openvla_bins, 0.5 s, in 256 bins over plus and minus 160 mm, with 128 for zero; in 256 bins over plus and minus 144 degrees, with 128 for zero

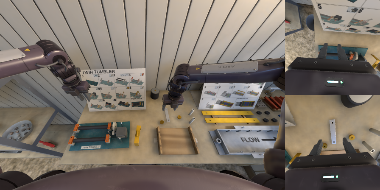R 175 89 624, 0 64 76, 100 -1 1, 64. L -341 21 567, 0 64 77, 100 -3 2, 30. Base. Head 0 50. Camera 626, 0 -64 -77

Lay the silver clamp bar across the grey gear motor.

131 148 154 128 128 128 148 128 128 128 128 128 128 70 128 128 128 128 128
